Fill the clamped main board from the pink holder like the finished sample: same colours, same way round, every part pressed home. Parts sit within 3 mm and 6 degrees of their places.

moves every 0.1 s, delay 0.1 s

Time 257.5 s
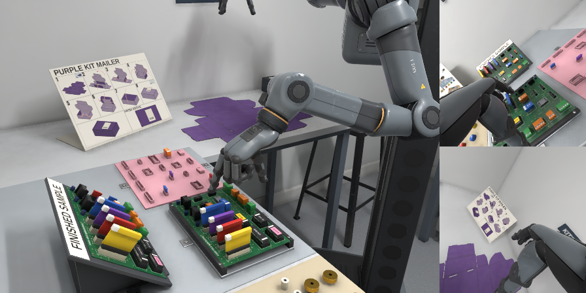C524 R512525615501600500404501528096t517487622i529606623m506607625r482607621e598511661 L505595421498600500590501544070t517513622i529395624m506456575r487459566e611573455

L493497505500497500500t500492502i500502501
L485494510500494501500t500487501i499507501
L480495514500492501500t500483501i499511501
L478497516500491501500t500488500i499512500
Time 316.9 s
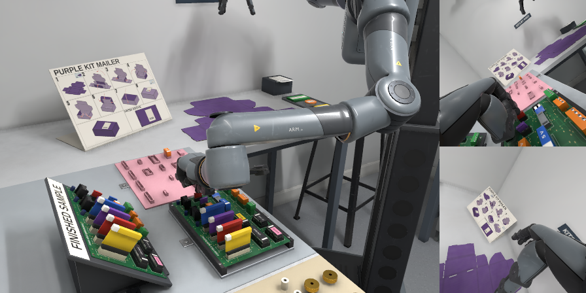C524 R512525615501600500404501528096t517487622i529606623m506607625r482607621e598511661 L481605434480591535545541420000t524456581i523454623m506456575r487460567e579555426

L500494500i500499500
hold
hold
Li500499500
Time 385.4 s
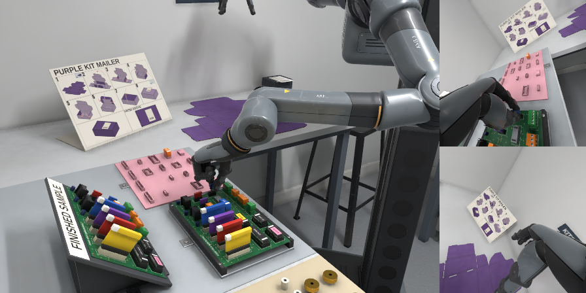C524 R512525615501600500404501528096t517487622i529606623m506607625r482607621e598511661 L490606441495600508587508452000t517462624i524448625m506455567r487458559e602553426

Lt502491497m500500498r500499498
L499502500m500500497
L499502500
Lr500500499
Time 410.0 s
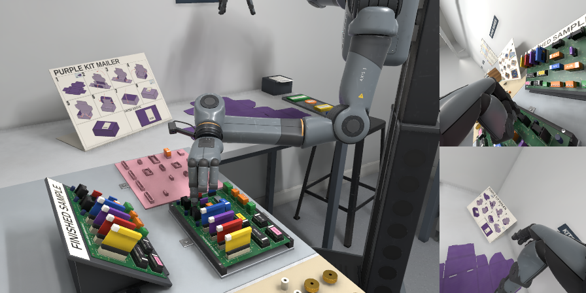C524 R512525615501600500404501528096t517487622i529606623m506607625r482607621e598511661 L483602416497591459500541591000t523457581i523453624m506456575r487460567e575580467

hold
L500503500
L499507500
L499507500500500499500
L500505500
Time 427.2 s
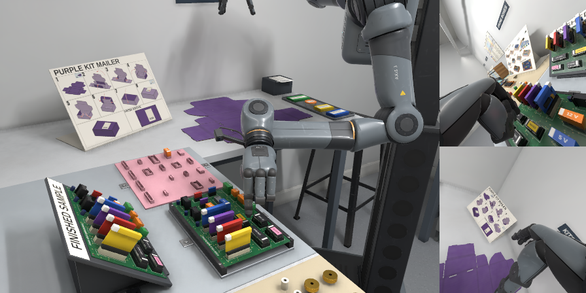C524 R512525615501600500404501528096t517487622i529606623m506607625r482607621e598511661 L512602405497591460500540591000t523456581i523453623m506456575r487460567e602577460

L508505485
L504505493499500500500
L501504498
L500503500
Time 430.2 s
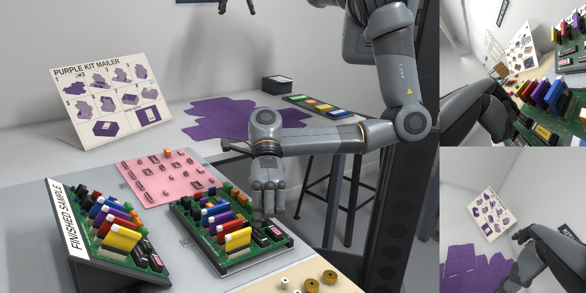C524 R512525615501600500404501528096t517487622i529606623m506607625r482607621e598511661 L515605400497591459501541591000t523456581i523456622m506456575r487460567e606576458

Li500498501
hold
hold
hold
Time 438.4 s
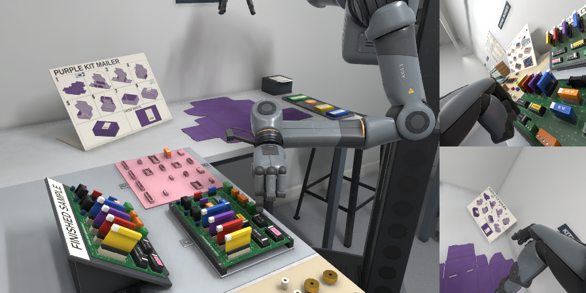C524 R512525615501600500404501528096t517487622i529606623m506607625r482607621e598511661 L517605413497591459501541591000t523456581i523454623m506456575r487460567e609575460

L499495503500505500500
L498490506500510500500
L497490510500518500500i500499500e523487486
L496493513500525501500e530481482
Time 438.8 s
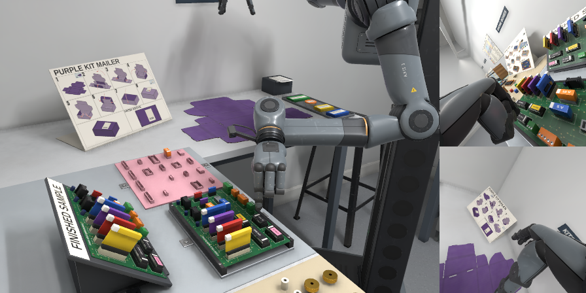C524 R512525615501600500404501528096t517487622i529606623m506607625r482607621e598511661 L517603414495591459505541591000t523457581i523453624m506456575r487460567e612574459

L496497514500526500500e530478482
L496500513500523500500e525478484
L496503510500517500500
L498503506501510501500
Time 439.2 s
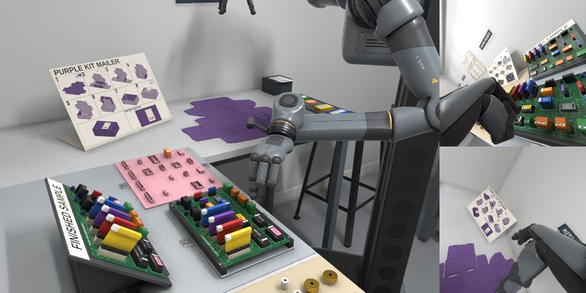C524 R512525615501600500404501528096t517487622i529606623m506607625r482607621e598511661 L514601420482591462535542584000t523457581i523453624m506456575r487460567e623566452

L499503503501505501500
L500503501
L500503500500501500500
hold
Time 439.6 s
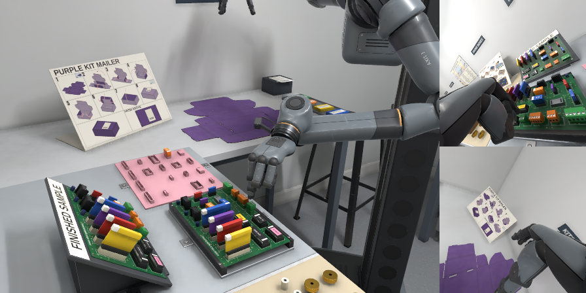C524 R512525615501600500404501528096t517487622i529606623m506607625r482607621e598511661 L513602422477591465546542578000t523457581i523453624m506456575r487460567e626563450

L500501500
hold
hold
L500504500
L500507500
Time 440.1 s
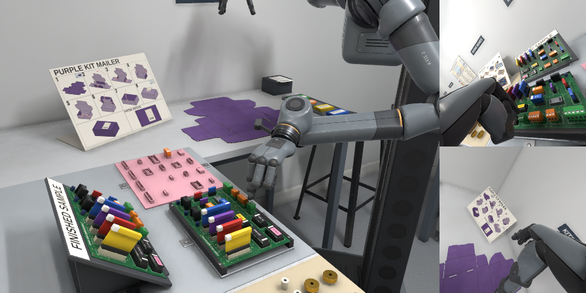C524 R512525615501600500404501528096t517487622i529606623m506607625r482607621e598511661 L513603422477591466546542578000t523457581i523453624m506456575r487460567e626563450

L499507500
L499505500
L500505501
L501506501
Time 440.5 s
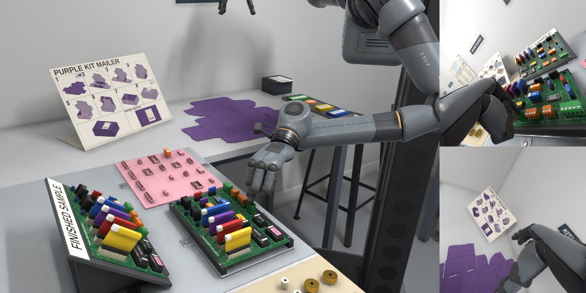C524 R512525615501600500404501528096t517487622i529606623m506607625r482607621e598511661 L513606422477591466546542578000t523457581i523453624m506456575r487460567e626564451

L501507500i500499501
L500509500
L500512500i500501500
L500514499501500498500i500502499
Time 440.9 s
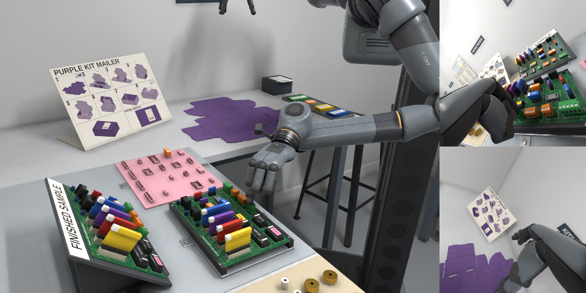C524 R512525615501600500404501528096t517487622i529606623m506607625r482607621e598511661 L513606423475590465546543578000t523456581i524449625m506456575r487460567e626564451

L500514499i500502499
Li500504499
L500513499i500505498
Li499506498
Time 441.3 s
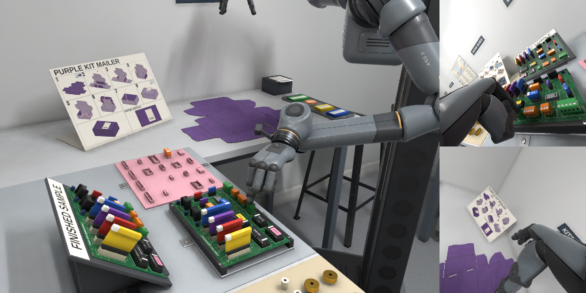C524 R512525615501600500404501528096t517487622i529606623m506607625r482607621e598511661 L513606423475590464546543578000t523456581i524449625m506456575r487460567e626564451

L500509498i499507498
L499504497i499509497
L498500496
L499496497i499508497e499498495
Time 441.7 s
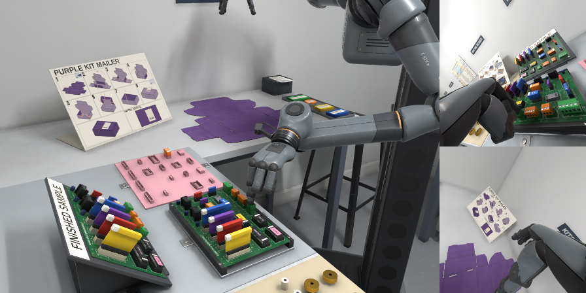C524 R512526615501600500404501528096t517487622i529606623m506607625r482607621e598511661 L513606423476591465546542578000t523456581i524451624m506456575r487460567e626564451

L500494499
L500492500
L500494500i500499500
hold
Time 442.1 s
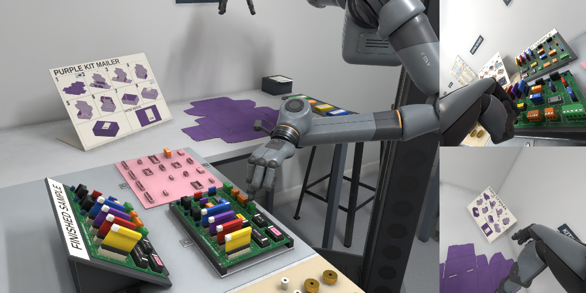C524 R512525615501600500404501528096t517487622i529606623m506607625r482607621e598511661 L513603422477591466547541578000t523457581i523455623m506456575r487460567e626563450

L500500500i500498501
L500500500i500499500
Li500499500
hold
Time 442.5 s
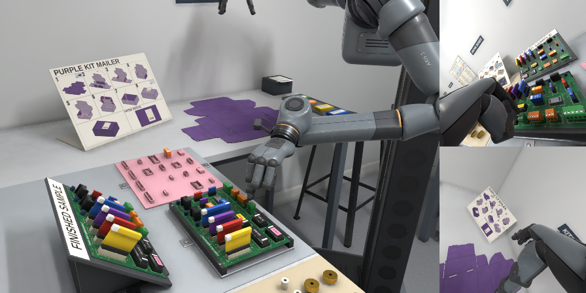C524 R512525615501600500404501528096t517487622i529606623m506607625r482607621e598511661 L513603422477591466547541578000t523456581i523454623m506456575r487460567e626563450

hold
L500503500
L500506499
L500506499
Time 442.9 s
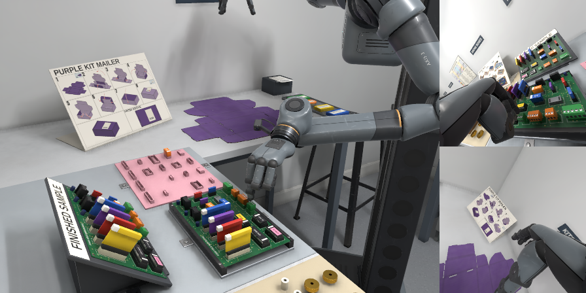C524 R512525615501600500404501528096t517487622i529606623m506607625r482607621e598511661 L513603423477591466547541578000t523456581i524453623m506456575r487460567e626563450

L500505500
L500506501
L500506501
L501508500i500501500
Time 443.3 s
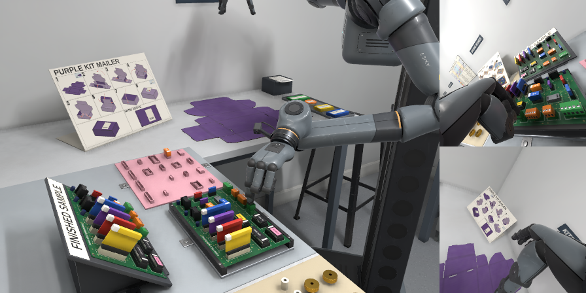C524 R512525615501600500404501528096t517487622i529606623m506607625r482607621e598511661 L513605422477591465547542578000t523456581i524452624m506456575r487460567e625564451

L501511499
L501514499
L500516499i500503499
L500516499i500504499
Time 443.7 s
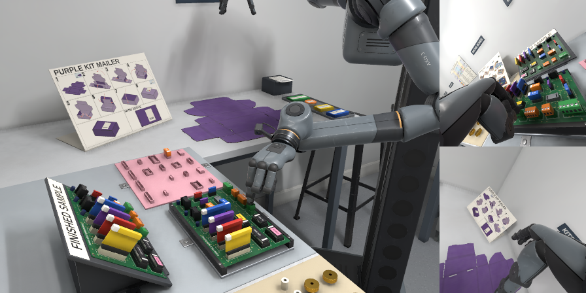C524 R512525615501600500404501528096t517487622i529606623m506607625r482607621e598511661 L514606423475590465546543578000t523456581i524450625m506456575r487460567e626564451

L500515499i500505498
Li499507497
L500514498i500505498
L499509498i499506498
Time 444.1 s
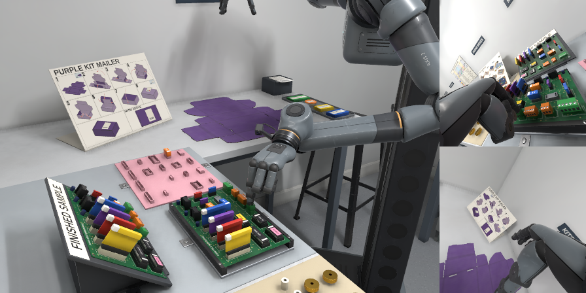C524 R512525615501600500404501528096t517487622i529606623m506607625r482607621e598511661 L514606423475590464546543578000t523456581i524449625m506456575r487460567e626564452

L498504497i499507498
L498499496e498498495
L498495497i499507497
L499492499i500506497
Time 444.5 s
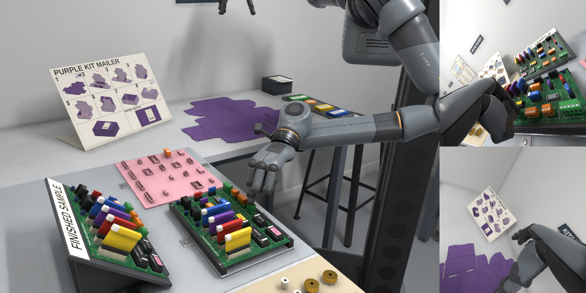C524 R512525615501600500404501528096t517487622i529606623m506607625r482607621e598511661 L513606423477591466547541578000t523456581i523453624m506456575r487460567e626564451

L500491500i500503499
L501494500i500499500
hold
hold
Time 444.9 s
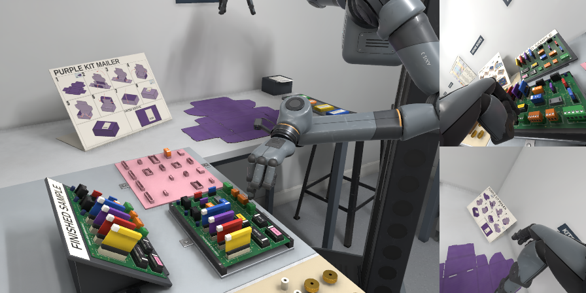C524 R512525615501600500404501528096t517487622i529606623m506607625r482607621e598511661 L513603422477591466547541578000t523457581i523454623m506456575r487460567e626563450

Li500498501
L500500500
Li500499500
L499499502
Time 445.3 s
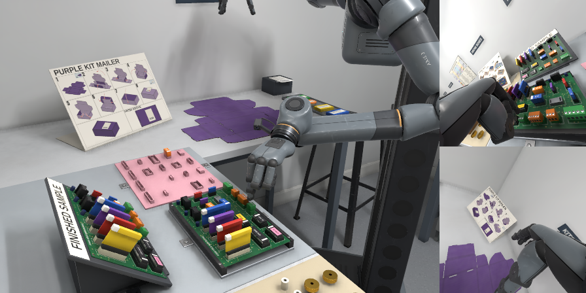C524 R512525615501600500404501528096t517487622i529606623m506607625r482607621e598511661 L513603422477591466547541578000t523456581i524452624m506456575r487460567e626563450

L496496508
L492494514i500499500
L491496517
L492501515
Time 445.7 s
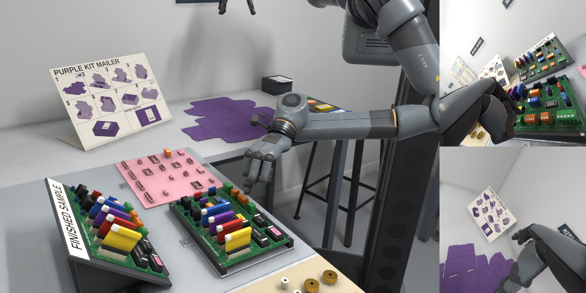C524 R512525615501600500404501528096t517487622i529606623m506607625r482607621e598511661 L511601426477591466547541578000t523457581i523453624m506456575r487460567e624565451

L495504510
L498504504
L500503501
L500502500
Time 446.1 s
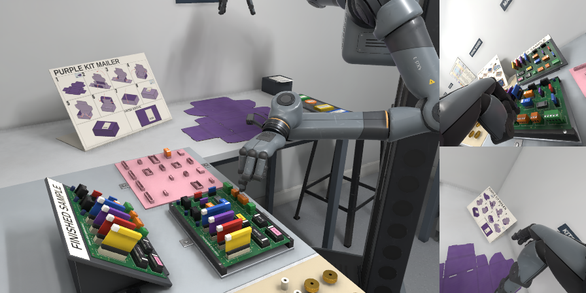C524 R512525615501600500404501528096t517487622i529606623m506607625r482607621e598511661 L509602430477591466547541578000t523457581i523453624m506456575r487460567e621567453

hold
L500501500
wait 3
L501504499
L501507499
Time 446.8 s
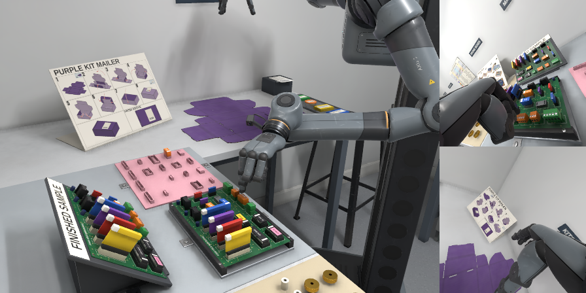C524 R512525615501600500404501528096t517487622i529606623m506607625r482607621e598511661 L509603430477591466547541578000t523457581i523453624m506456575r487460567e621567453

L501507500e500499498
L500505500500500501500e499499497
L500505500
L500506500
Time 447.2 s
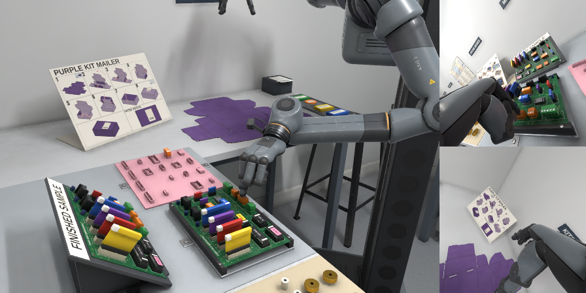C524 R512525615501600500404501528096t517487622i529606623m506607625r482607621e598511661 L509606430477591466546541578000t523457581i523453624m506456575r487460567e621567452

L500508500
L500510500i500498501
L500512500
L500514499
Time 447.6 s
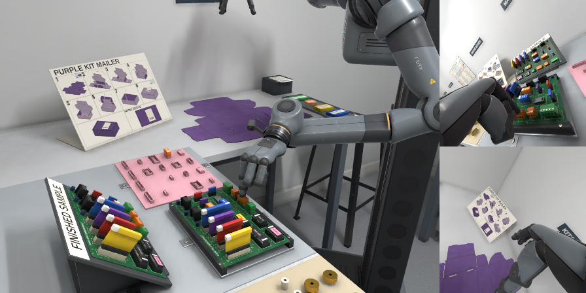C524 R512525615501600500404501528096t517487622i529606623m506607625r482607621e598511661 L510606430475590465546543578000t523457581i524452624m506456575r487460567e622567452

L499515499i500503499
hold
L499514499i500505498
L500513499i500506498
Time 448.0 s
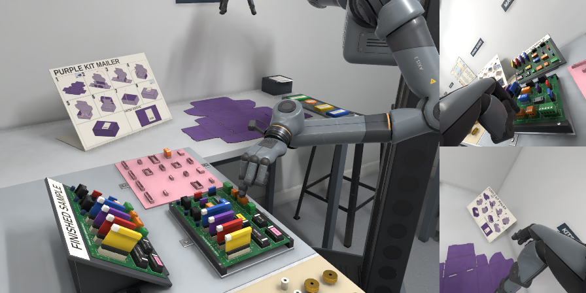C524 R513525615501600500404501528096t517487622i529606623m506607625r482607621e598511661 L510606430475590464545544578000t523456581i524449625m506456575r487460567e622567453

L499509498
L498505496i499508497
L498501496i499508497
L499497497i499507497
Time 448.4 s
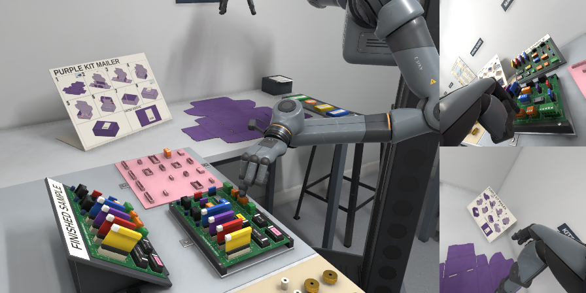C524 R512525615501600500404501528096t517487622i529606623m506607625r482607621e598511661 L510606430475590465546543578000t523456581i524450625m506456575r487460567e622567453

L500494499i499506497
L500493500i500506498
L500494500i500500501
Li500498501
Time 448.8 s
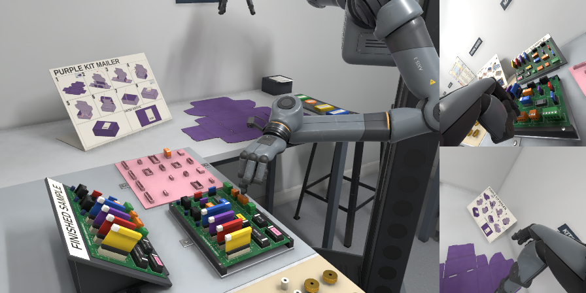C524 R512525615501600500404501528096t517487622i529606623m506607625r482607621e598511661 L509604429477591466546542578000t523456581i523458622m506456575r487460567e622567453

Li500498501
Li500499500
hold
hold
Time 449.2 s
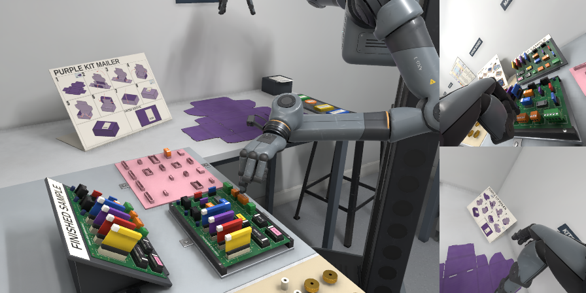C524 R512525615501600500404501528096t517487622i529606623m506607625r482607621e598511661 L509603429477591466546542578000t523457581i523453624m506456575r487460567e622567452

L500503500i500499501
L500506500
L499507500i500499500
L500506500
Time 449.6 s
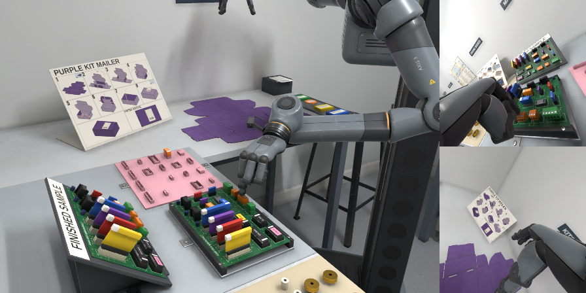C524 R512525615501600500404501528096t517487622i529606623m506607625r482607621e598511661 L509604429476591466546542578000t523456581i523453624m506456575r487460567e622567453

L500506500i500501500
L501507500e499499498
L501510500i500503499
L501512499i500501500
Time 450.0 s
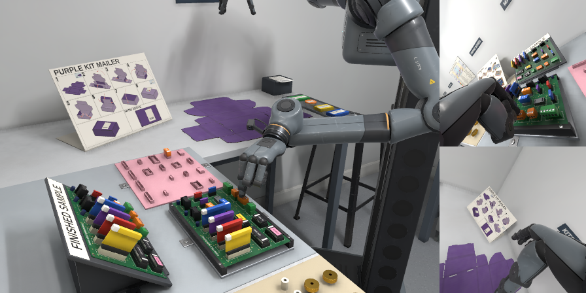C524 R512525615501600500404501528096t517487622i529606623m506607625r482607621e598511661 L509606430476591465546542578000t523456581i524452624m506456575r487460567e621567453

L501514499i500502499
L501516499i500503499
L501516499i500503499
Li500503499
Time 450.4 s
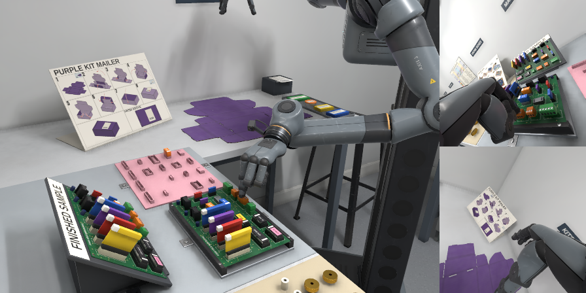C524 R512525615501600500404501528096t517487622i529606623m506607625r482607621e598511661 L510606430475590464545544578000t523456581i524450625m506456575r487460567e622567453

L501516499i500505498
L500515499i499506498
L499510497
L498505496
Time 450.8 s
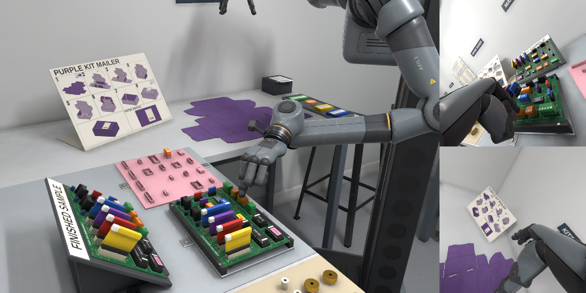C524 R512525615501600500404501528096t517487622i529606623m506607625r482607621e598511661 L510606430474590464545544578000t523456581i524449625m506456575r487460567e622567453

L498501496i499508497
L499497497i499508497
L500494499
L501492500
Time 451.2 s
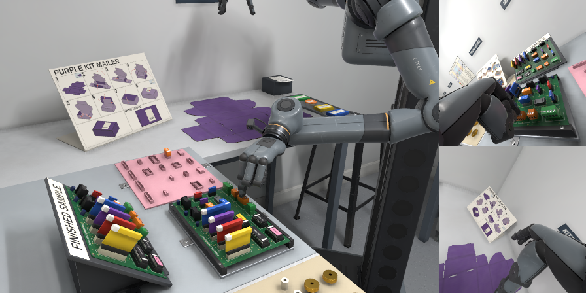C524 R512525615501600500404501528096t517487622i529606623m506607625r482607621e598511661 L509605429476591466546542578000t523456581i523455623m506456575r487460567e622567453

L501494500i500499500
hold
Li500499500
L499500500i500498501
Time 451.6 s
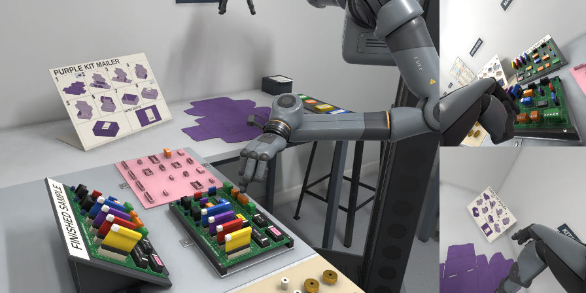C524 R512525615501600500404501528096t517487622i529606623m506607625r482607621e598511661 L509603429477591466546542578000t523457581i523454623m506456575r487460567e622567453

hold
Li500499500
Li500501500
L500503500
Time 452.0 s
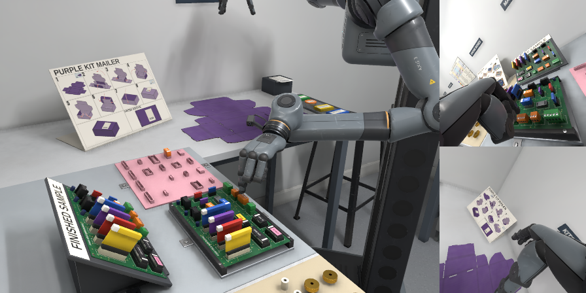C524 R512525615501600500404501528096t517487622i529606623m506607625r482607621e598511661 L509603429477591466546542578000t523456581i524452624m506456575r487460567e622567453

L499506500
L499507500e498500498
L500506500e499499497
L501505500
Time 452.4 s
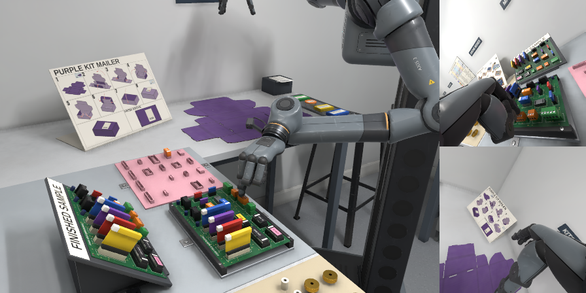C524 R512525615501600500404501528096t517487622i529606623m506607625r482607621e598511661 L509605429476591466546542578000t523456581i523453624m506456575r487460567e621567452

L501505501
L500508501
L500510500
L500512500i500502499
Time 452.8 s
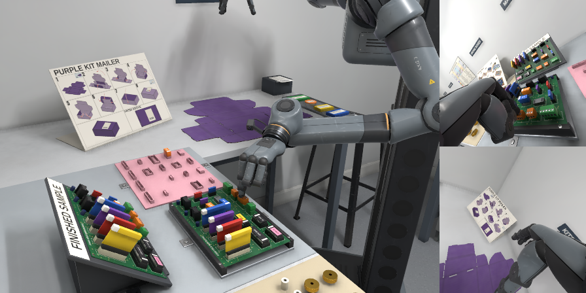C524 R512525615501600500404501528096t517487622i529606623m506607625r482607621e598511661 L509606430476590465546543578000t523456581i524451624m506456575r487460567e621567452

L499514499
L499516499i500503499
L499518499
L500518499
